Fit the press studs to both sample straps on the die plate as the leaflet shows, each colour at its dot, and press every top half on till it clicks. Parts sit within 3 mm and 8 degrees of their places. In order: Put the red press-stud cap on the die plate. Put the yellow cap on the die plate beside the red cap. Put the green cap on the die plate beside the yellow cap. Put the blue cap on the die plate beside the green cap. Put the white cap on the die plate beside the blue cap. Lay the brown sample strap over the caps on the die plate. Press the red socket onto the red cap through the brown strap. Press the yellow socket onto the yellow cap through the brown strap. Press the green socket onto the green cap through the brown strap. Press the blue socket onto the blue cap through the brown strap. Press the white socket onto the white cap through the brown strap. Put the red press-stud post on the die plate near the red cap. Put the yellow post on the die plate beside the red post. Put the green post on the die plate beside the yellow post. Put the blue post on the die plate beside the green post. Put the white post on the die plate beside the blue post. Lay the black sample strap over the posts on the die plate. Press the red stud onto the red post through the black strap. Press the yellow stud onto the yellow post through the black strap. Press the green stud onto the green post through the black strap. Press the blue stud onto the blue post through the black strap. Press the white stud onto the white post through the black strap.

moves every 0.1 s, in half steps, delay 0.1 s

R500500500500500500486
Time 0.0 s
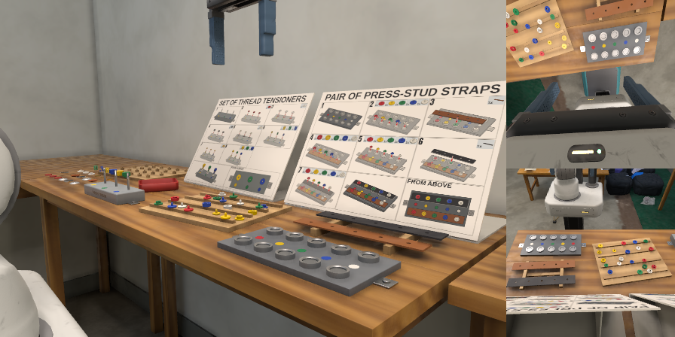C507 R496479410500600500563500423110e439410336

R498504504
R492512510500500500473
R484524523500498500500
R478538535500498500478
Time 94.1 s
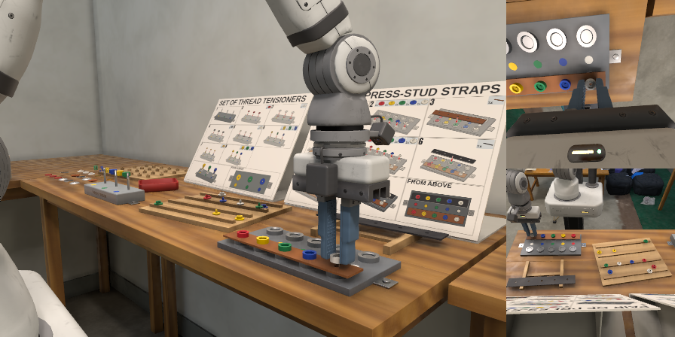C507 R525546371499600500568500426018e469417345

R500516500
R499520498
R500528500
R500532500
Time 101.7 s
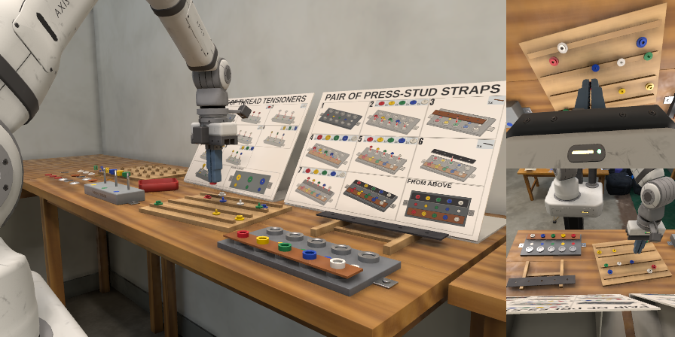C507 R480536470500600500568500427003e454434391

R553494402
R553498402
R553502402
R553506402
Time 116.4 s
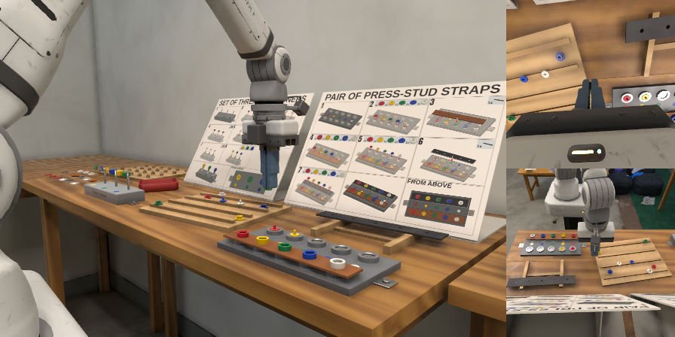C507 R509535442500600500568500426003e465428378

R538498398
R538502398
R537508396
R535512400
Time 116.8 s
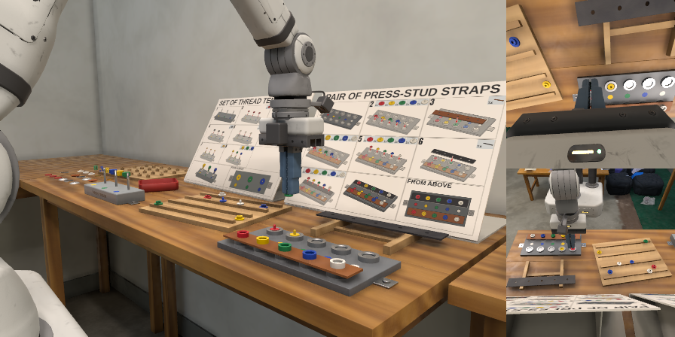C507 R517535421500600500568500426003e466422366

R531516412
R527518427
R519518450
R511516470
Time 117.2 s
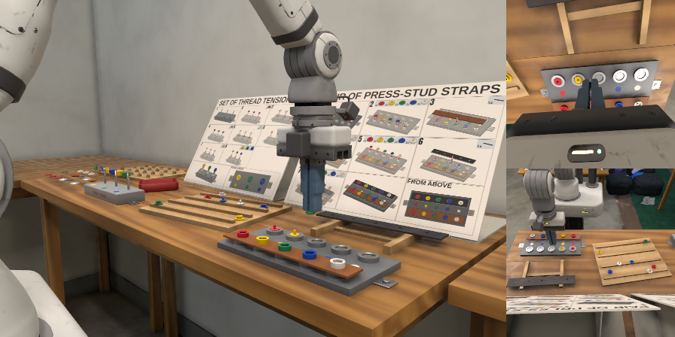C507 R523538403500600500568500426003e468420358

R504510488
R502504496
hold
hold
R500512500
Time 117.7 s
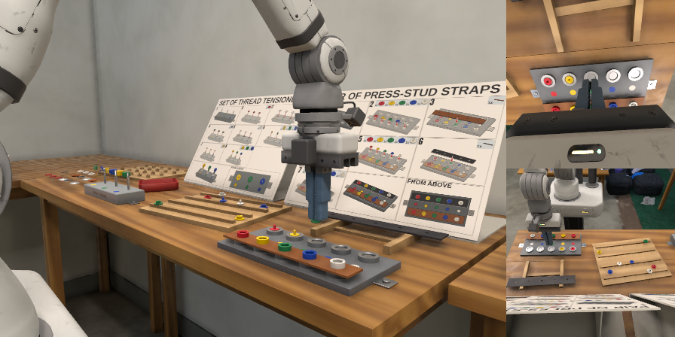C507 R524540401500600500568500426003e469420357

R500526500
R500532500
R500530500
R500522500
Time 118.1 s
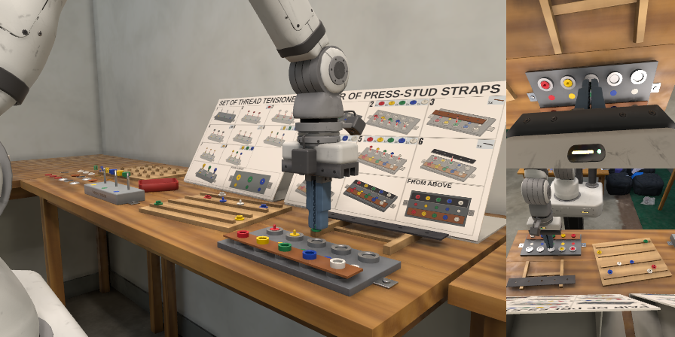C507 R524544401500600499568500426003e471421359

R500514500
R500508500
R500504500
hold
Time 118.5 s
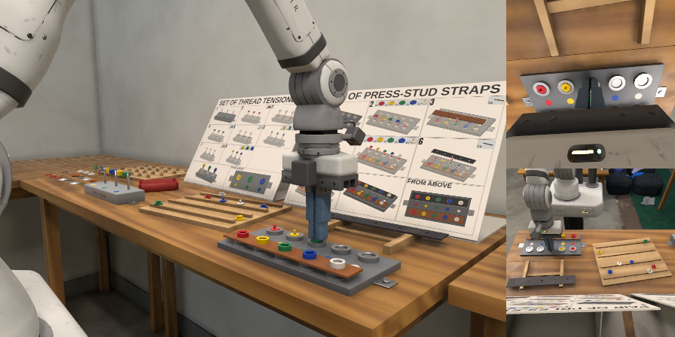C507 R524548401500600500568500426003e473423360

R500502500
hold
hold
R500500500500500500511
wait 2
